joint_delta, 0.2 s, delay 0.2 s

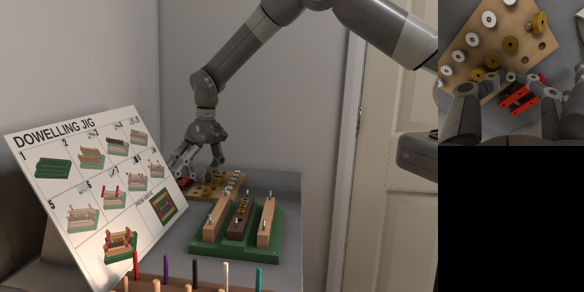R joints 28 49 -15 84 4 56 -86, 574 -382 901, 5 2 -100, 93 37 5, 16, tips 0 -21 175, 30 117 163, 0 18 177, -30 118 163. Torso joints 798. Base. Camera 743 673 1243, -20 -95 -23, -98 20 2

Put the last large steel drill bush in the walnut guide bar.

R498486497500490517498485t500509497i500487508m500487495r500487509 B500500500
